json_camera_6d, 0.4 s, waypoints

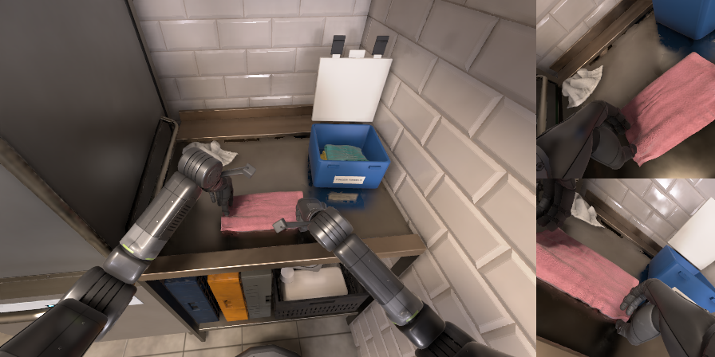R 99 134 702, -6 59 81, -3 -81 59, 16, tips 15 31 124, 20 63 125, 4 61 125, -13 58 122, -27 60 109. L -120 85 692, 6 84 53, 2 53 -85, 26, tips 15 -26 124, 21 -68 125, 5 -66 125, -13 -67 122, -28 -69 109. Base. Head -6 46. Camera 1476, 0 -70 -72
{"right": {"position": [0.099, 0.134, 0.702], "rotation": [-0.998, -0.014, -0.063, -0.026, -0.809, 0.587], "gripper": 0.016, "thumb": [0.015, 0.031, 0.124], "index": [0.020, 0.063, 0.125], "middle": [0.004, 0.061, 0.125], "ring": [-0.013, 0.058, 0.122], "little": [-0.027, 0.060, 0.109]}, "left": {"position": [-0.120, 0.085, 0.692], "rotation": [0.998, -0.058, -0.015, 0.018, 0.532, -0.846], "gripper": 0.026, "thumb": [0.015, -0.026, 0.124], "index": [0.021, -0.068, 0.125], "middle": [0.005, -0.066, 0.125], "ring": [-0.013, -0.067, 0.122], "little": [-0.028, -0.069, 0.109]}, "base": [0.000, 0.000, 0.000], "head": [-0.098, 0.798]}

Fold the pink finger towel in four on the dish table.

{"right": {"position": [0.099, 0.134, 0.702], "rotation": [-0.998, -0.014, -0.063, -0.026, -0.809, 0.587], "gripper": 0.016, "thumb": [0.015, 0.031, 0.124], "index": [0.020, 0.063, 0.125], "middle": [0.004, 0.062, 0.125], "ring": [-0.013, 0.059, 0.122], "little": [-0.027, 0.061, 0.110]}, "left": {"position": [-0.120, 0.084, 0.690], "rotation": [0.998, -0.058, -0.015, 0.018, 0.532, -0.846], "gripper": 0.028, "thumb": [0.015, -0.025, 0.124], "index": [0.021, -0.068, 0.125], "middle": [0.004, -0.068, 0.125], "ring": [-0.013, -0.068, 0.122], "little": [-0.027, -0.071, 0.109]}, "base": [0.000, 0.000, 0.000], "head": [-0.097, 0.799]}
